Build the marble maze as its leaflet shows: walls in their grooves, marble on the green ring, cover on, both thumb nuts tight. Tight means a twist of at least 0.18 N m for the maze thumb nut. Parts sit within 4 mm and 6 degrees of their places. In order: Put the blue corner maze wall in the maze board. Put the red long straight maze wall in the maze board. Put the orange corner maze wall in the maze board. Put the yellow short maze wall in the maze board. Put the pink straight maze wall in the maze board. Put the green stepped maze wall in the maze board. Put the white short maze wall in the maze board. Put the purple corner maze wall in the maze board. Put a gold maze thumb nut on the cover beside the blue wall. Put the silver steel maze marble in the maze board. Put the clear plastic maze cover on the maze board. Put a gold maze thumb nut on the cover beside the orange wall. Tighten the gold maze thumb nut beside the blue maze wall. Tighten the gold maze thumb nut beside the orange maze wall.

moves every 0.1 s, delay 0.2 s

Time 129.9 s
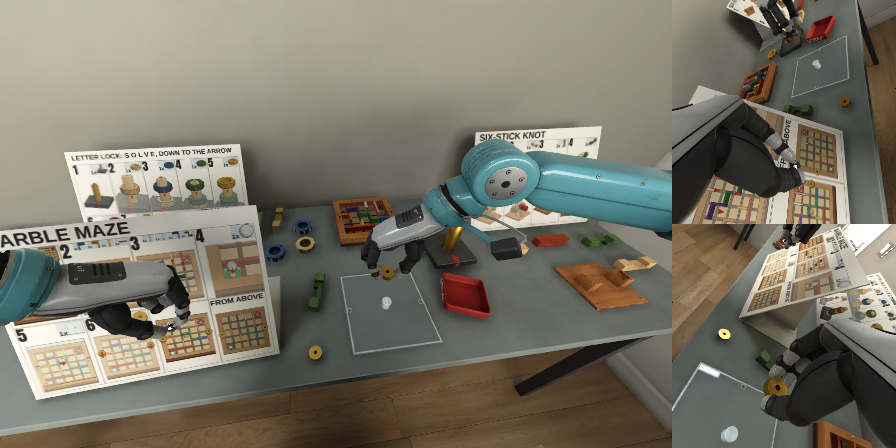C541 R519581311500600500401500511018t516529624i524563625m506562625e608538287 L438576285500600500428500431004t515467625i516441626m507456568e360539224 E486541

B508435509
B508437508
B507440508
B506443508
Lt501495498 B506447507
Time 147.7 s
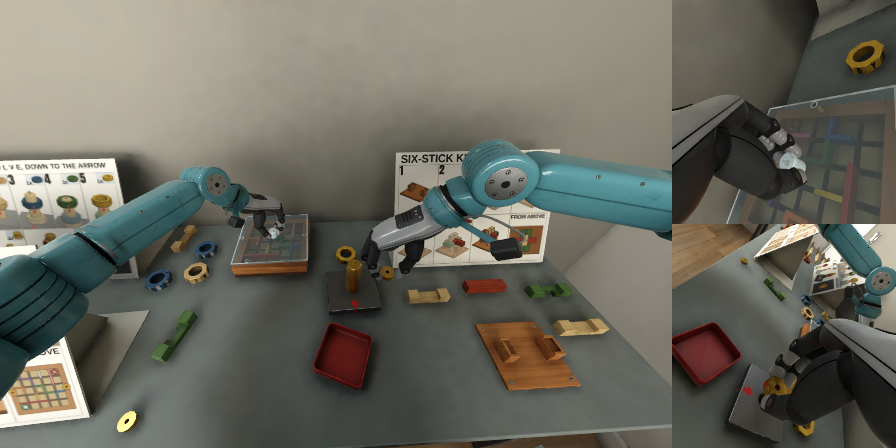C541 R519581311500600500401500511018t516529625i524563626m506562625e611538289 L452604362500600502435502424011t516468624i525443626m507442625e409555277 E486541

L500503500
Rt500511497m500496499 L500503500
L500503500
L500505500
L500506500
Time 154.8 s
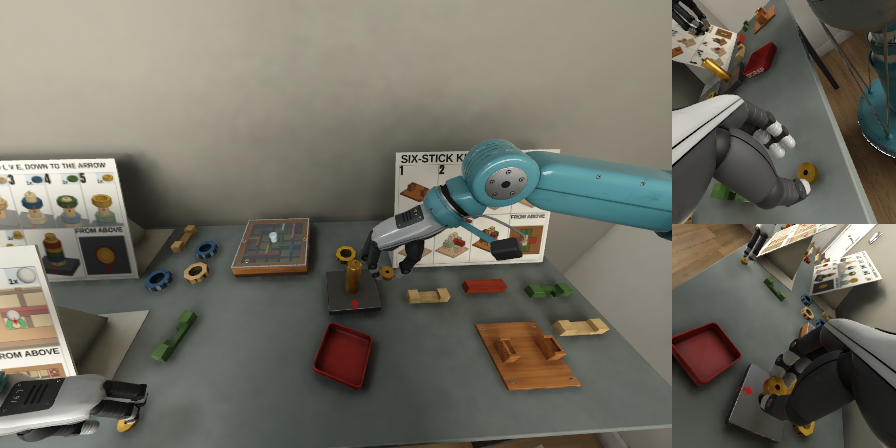C541 R519581311500600500401500511018t516529624i524563626m506562625e611538289 L410610264501600500406501465038t515479624i523427626m506427626e364540195 E486541

L500513501500500501500
L500515501
L499514500
L499513500
L500512500
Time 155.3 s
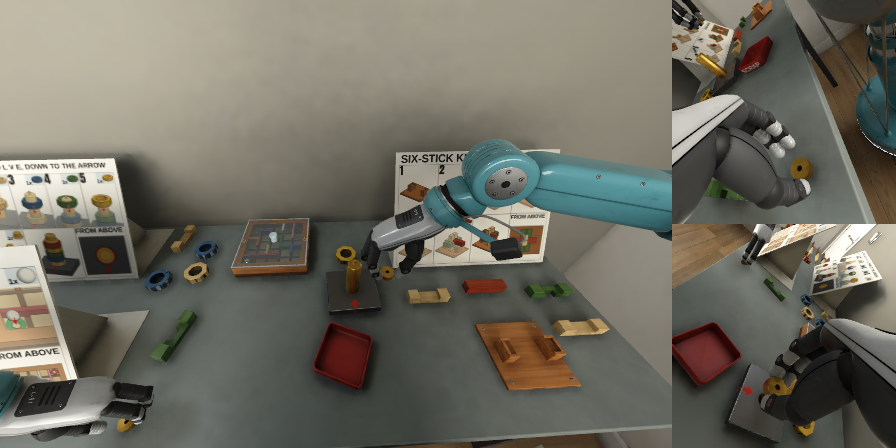C541 R519581311500600500401500511018t516529624i524563626m506562625e611538289 L410615265500600500406500465038t515479624i523427626m506427626e363541197 E486541

L500507500
hold
hold
hold
Lt500494500i500507499m500506499
hold
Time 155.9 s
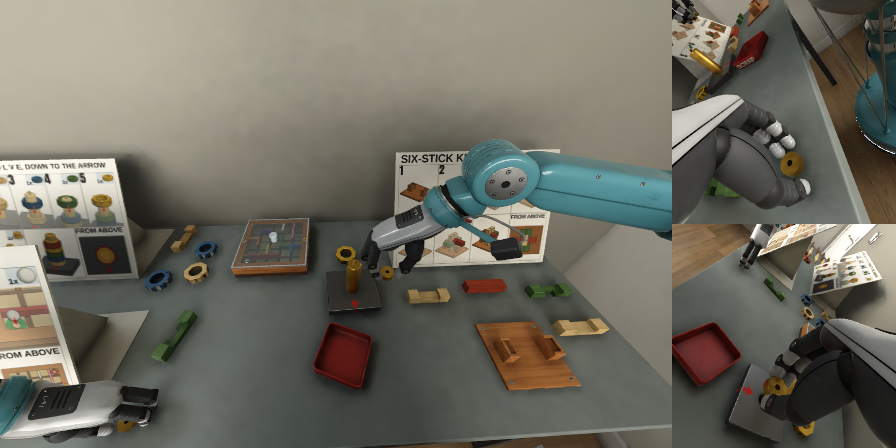C541 R519581311500600500401500511018t516529624i524563626m506562625e611538289 L410619265500600500406500465038t515479624i523427626m506427626e363543198 E486541

Lt500494500i500506500m500506500
Lt500496500i500504500m500505500
Lt500496500i500504500m500505500
Lt500496500i500505500m500505500
Lt500498500i500505500m501500500
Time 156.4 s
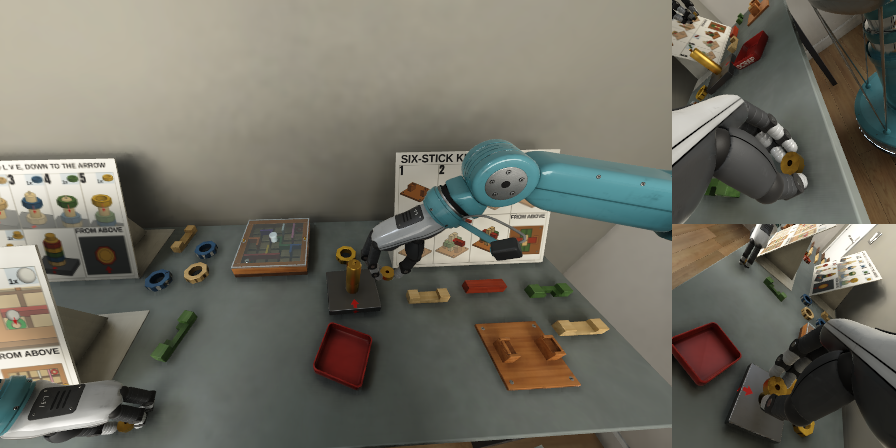C541 R519581311500600500401500511018t516529624i524563626m506562625e611538289 L410619264500600500406500465023t515473624i523435625m506435625e363543198 E486541

Li500501500m500501500
Lt500494498i500501499m500503498
Lt501490498i499503499m500505498
Lt501492498i499503499m500504498
Lm500504499
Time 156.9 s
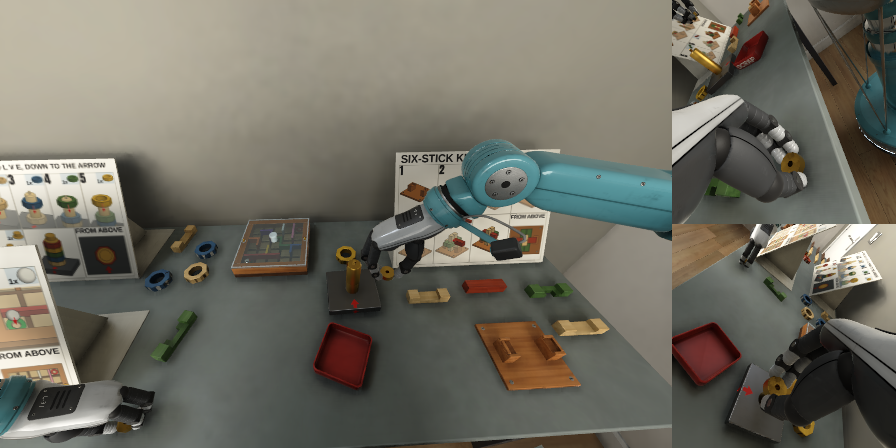C541 R519581311500600500401500511018t516529624i524563626m506562625e611538289 L410619264500600500406500465020t515471624i524437625m506437625e363543198 E486541

Li500504499m500505499
hold
Lt500492498
hold
hold
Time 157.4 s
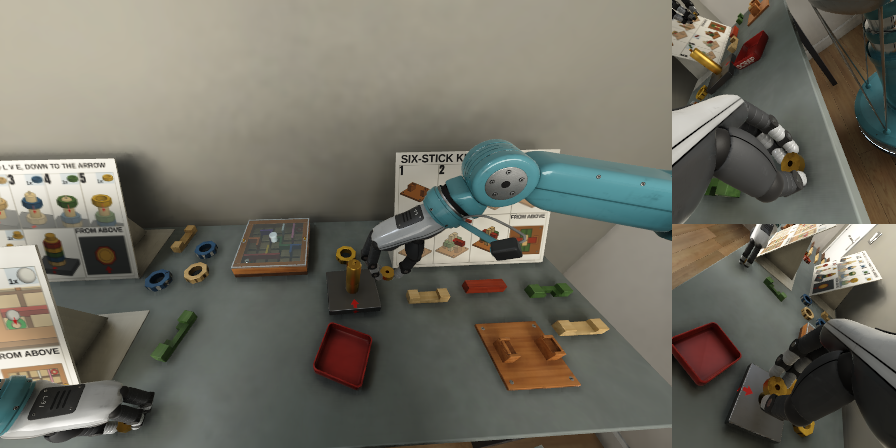C541 R519581311500600500401500511018t516529624i524563626m506562625e611538289 L410619264500600500406500465019t516471624i524437625m507437626e363543198 E486541

R491500510 L500487500t500491498m499505498
R481501521 L501475501500498500500
R473502531500499500500 L501470504500490500500t501491498
R469503536500498500500 L502471509500482500500
R466502538 L504476520500477500500
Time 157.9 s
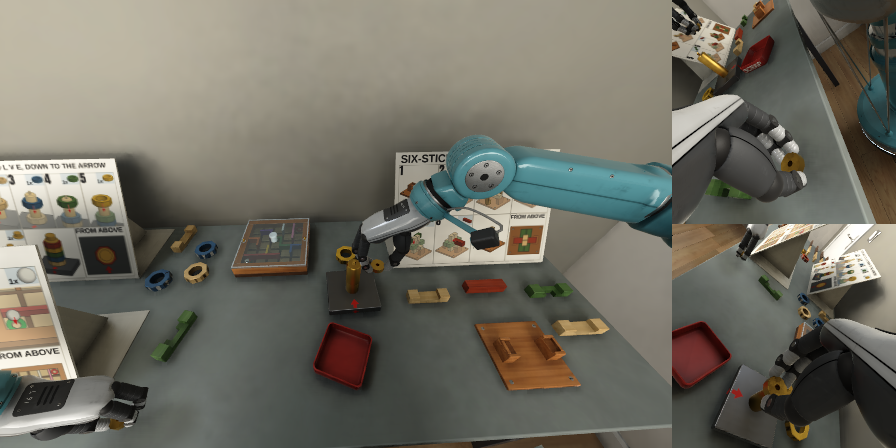C541 R514581317500600500401500511018t516529624i524563626m506562625e608538293 L410612265500600500407500462019t515471624i524437625m506437626e363541196 E486541

R464502540501498500500e459499526 L506483531500473499500
R464502541501498500500 L508491538500471499500t500490497i499504498
R464502541501498500500 L509497540500471500500m500506497
R465503540 L510499540501471500500
R465503540501498500500 L509500540501471500500i499504499e500519536
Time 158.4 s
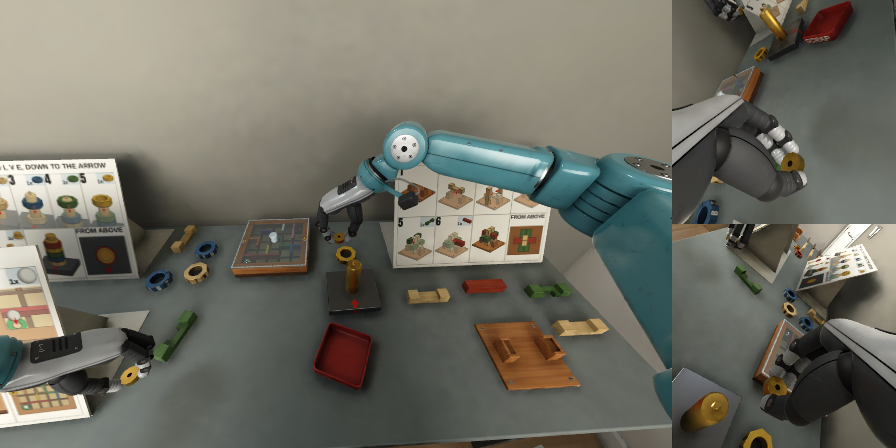C541 R496583337500600499400500507018t516529624i524563626m506562625e587539307 L413603279500600499434499425018t516470624i524437625m506437626e363541198 E486541

R465503540 L509500541501471500500e502518541
R465507539501498500500t500510497i499493498 L509500541501471500500
R472519532501498501500 L508500541501471500500
R480532523 L508500541500471500500
R490538513501499500500 L509500541500471501500
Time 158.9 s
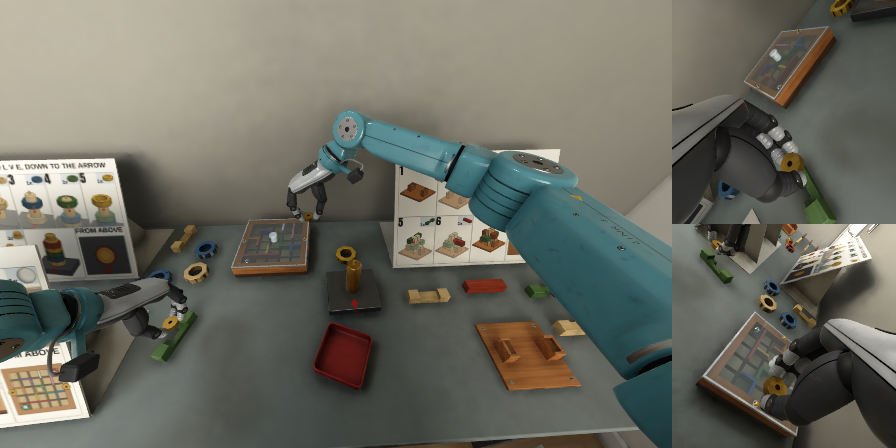C541 R477586358500600499400500503018t516529624i524563626m507562625e558542314 L418603300500600500480500402018t516471624i523437625m506437625e364551219 E486541

R496536505 L510500540500471501500
R500529501501499500500e496512498 L509501540500471501500
R501522500e498508498 L509501540500471501500
R500513501e498505498 L509501540500471501500
L509501540500471501500
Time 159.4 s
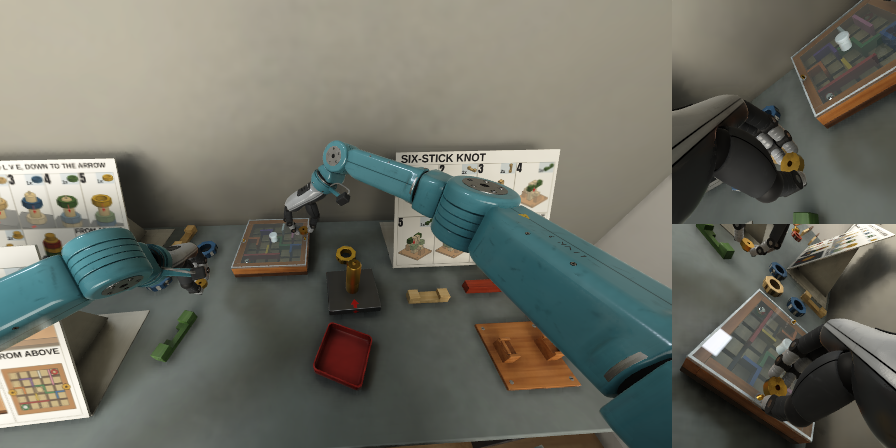C541 R473603362500600500400500501018t515529624i525562626m507562625e545550313 L422603322500600500532500405018t515471624i523437625m506437625e375561245 E486541

L509501540500471501500
L509500540500472500500e546496540
L509501540500472500500e550492537
L508501540500472501500
L508501535500474501500
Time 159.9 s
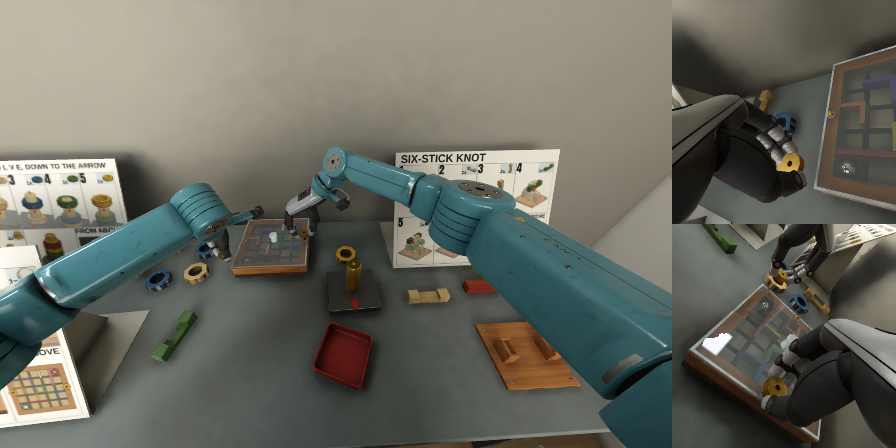C541 R473605363500600500400500501018t515529624i525562626m507562625e545551313 L427603343501600500575499434018t515471624i523437625m506437625e396563268 E486541

L507502530500479501500
L505505522500487501500
L504507515
L502506508501499501500
hold
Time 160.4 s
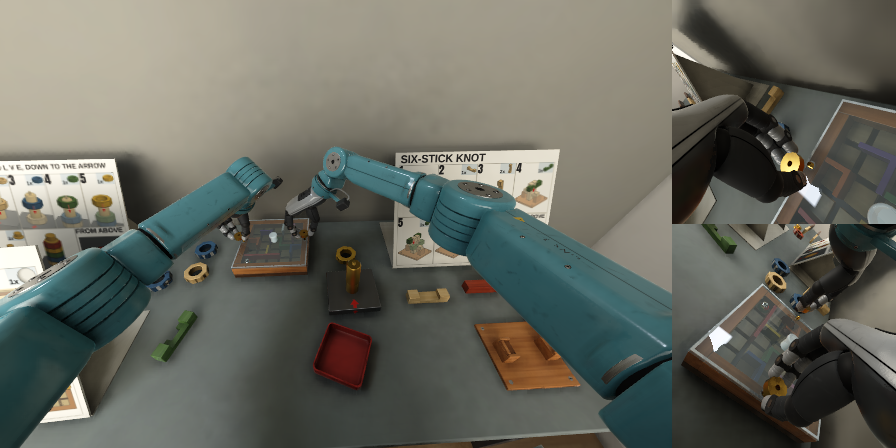C541 R473605363500600500400500501018t515529624i525562626m507562625e544551313 L430604359500600499594499465018t516471624i523437625m506437625e424557282 E486541

Rt502510498i498494498 L499501500500500500500
hold
L500500500
hold
L501500500
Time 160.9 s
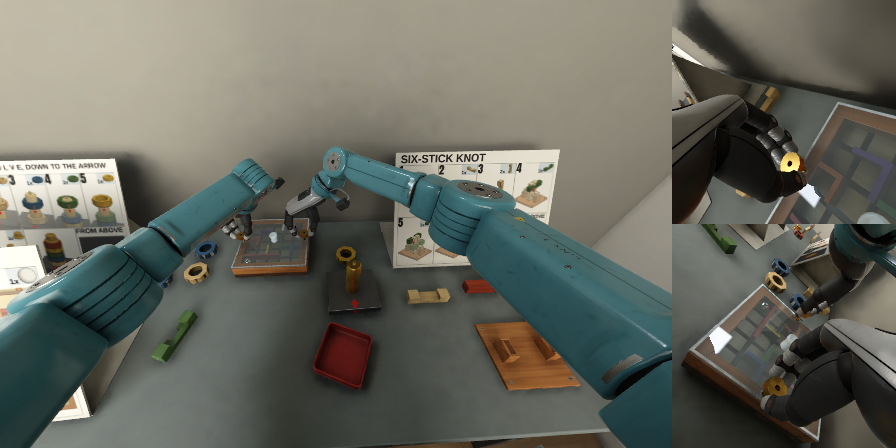C541 R473605363500600500400500501018t516529624i524562625m506562625e545551313 L430605360500600500594500466018t516471624i523437625m506437625e428556283 E486541

L501501501
R501502500 L501503501
R501503500 L500503500
R500504500 L500504500
R500503500 L500503500
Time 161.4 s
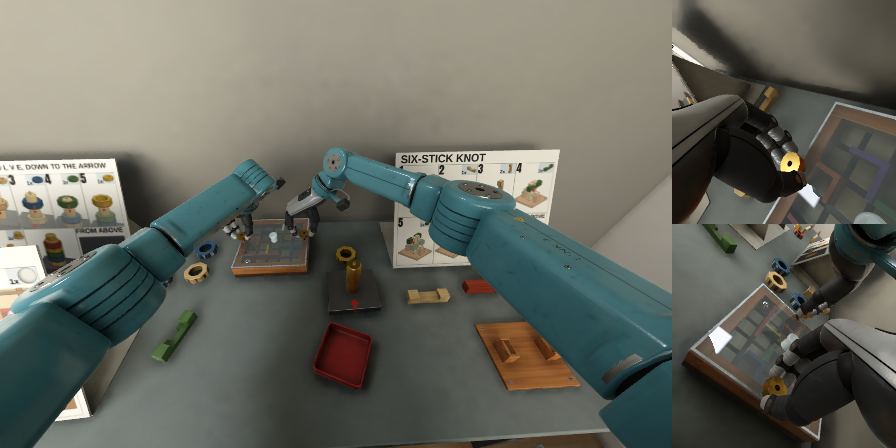C541 R474606363500600500400500501018t516529625i524562625m506562625e545551313 L431606361500600500594500466018t516471624i523437625m506437625e429556283 E486541

R500503500 L501503500
R500502500 L500502500
L500502500
hold
R500500499
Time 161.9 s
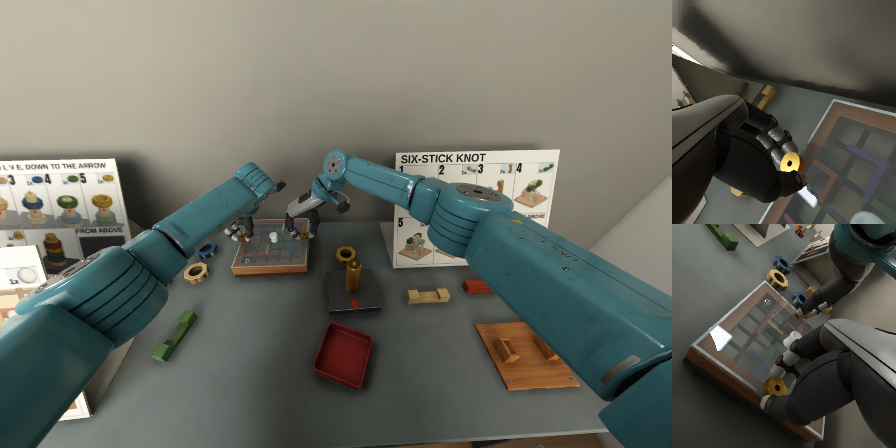C541 R474607363500600500400500501018t516529625i524562625m506562625e544552313 L431608361500600500594500466018t515470624i523437625m506437625e429557283 E486541

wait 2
R500500500t500512497 Lt500485495i499507498m500508497
R500500500500503500500 L500500500500503500500t501481494i499509497m500509496
R500500500500517499500 L500500500500516500500
R500500500501531499500 L500500500500531500500m500510496
R500500500501537500500 L500500499501538500500i499508498e452509485
R501500500500538501500 L500501500500538499500
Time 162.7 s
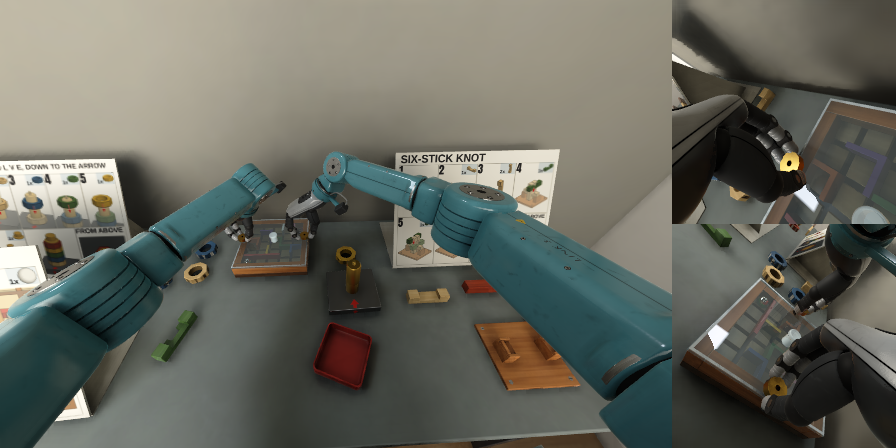C541 R473607363501600500401501511018t515529624i524562625m506562625e547552313 L431608361500600500590500457017t516470624i524438625m506437625e425558282 E486541

R500501500499538501500e509491501 L500500500500538499500
R500501500499540501500e501506500 L500500500500539499500
R500500500500547500500e491515498 L500501500500546500500
R500500500500553500500t503511497m499494498 L500501500500552500500t501483495i498507498m499509497
R500500501501551500500 L500500500500550500500e484492492
